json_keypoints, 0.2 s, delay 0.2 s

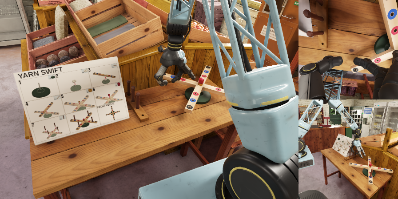R 662 -99 164, -1 1 -100, 19 -98 -1, 28, tips 0 -27 158, 30 124 157, 0 24 160, -30 125 157. Base. Camera -56 326 705, 72 -33 -62, -37 -93 6
{"arm": {"points": [663.4, -99.3, 284.3, 657.1, -75.0, 164.5, 666.2, -122.2, 164.1], "thumb": [0.0, -27.0, 157.6], "index": [30.3, 124.4, 156.8], "middle": [0.0, 24.4, 160.2], "ring": [-30.3, 124.5, 157.2]}, "base": [0.0, 0.0, 0.000]}

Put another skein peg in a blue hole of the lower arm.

{"arm": {"points": [685.1, 0.5, 262.8, 676.4, 26.1, 143.4, 690.7, -19.5, 142.2], "index": [30.3, 124.0, 157.0], "middle": [0.0, 24.1, 160.3], "ring": [-30.3, 124.6, 157.5]}, "base": [-0.1, 0.0, 0.000]}
